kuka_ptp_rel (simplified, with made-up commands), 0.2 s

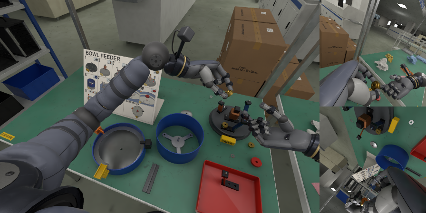R joints 49 75 -65 121 151 -23 96, 480 -137 1112, 31 85 43, 20 38 -90, 29, tips 15 16 124, 15 78 125, 7 43 74, -10 40 66, -21 39 59. L joints 50 26 -36 112 75 -65 57, 484 -43 1156, -32 -79 -52, -92 40 -4, 9, tips 16 -31 124, 16 -65 125, 7 -45 62, -10 -43 56, -22 -42 51. Torso joints 729. Base. Head 20 48. Camera 124 27 1439, 63 23 -74, 34 -94 0

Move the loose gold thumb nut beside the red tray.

R: PTP_REL {A1 0.06, A2 0.01, A3 -0.06, A4 0.10, A5 -0.10, A6 0.09, A7 0.09}
R: GRIP(28.6)
L: PTP_REL {A1 -1.88, A2 -3.84, A3 -1.46, A4 -3.27, A5 -2.30, A6 4.13, A7 -0.38}
L: GRIP(0.0)
